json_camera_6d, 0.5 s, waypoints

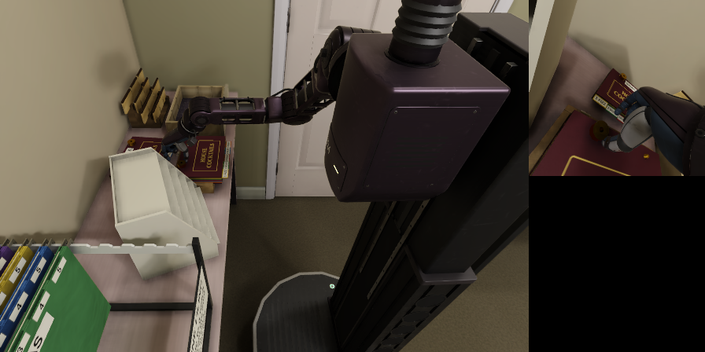R -274 -54 963, -2 71 70, -99 -12 9, 26, tips 11 12 104, 13 65 105, 6 36 62, -8 34 56, -18 33 50. Base. Camera 1466, 3 -71 -70
{"arm": {"position": [-0.274, -0.054, 0.963], "rotation": [-0.152, 0.693, -0.705, -0.988, -0.123, 0.091], "gripper": 0.026, "thumb": [0.011, 0.012, 0.104], "index": [0.013, 0.065, 0.105], "middle": [0.006, 0.036, 0.062], "ring": [-0.008, 0.034, 0.056], "little": [-0.018, 0.033, 0.050]}, "base": [0.000, 0.000, 0.000]}

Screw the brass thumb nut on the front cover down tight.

{"arm": {"position": [-0.275, -0.037, 0.946], "rotation": [-0.152, 0.693, -0.705, -0.988, -0.125, 0.090], "gripper": 0.014, "thumb": [0.015, 0.015, 0.104], "index": [0.013, 0.065, 0.105], "middle": [0.006, 0.036, 0.062], "ring": [-0.008, 0.034, 0.056], "little": [-0.018, 0.033, 0.050]}, "base": [0.000, 0.000, 0.000]}
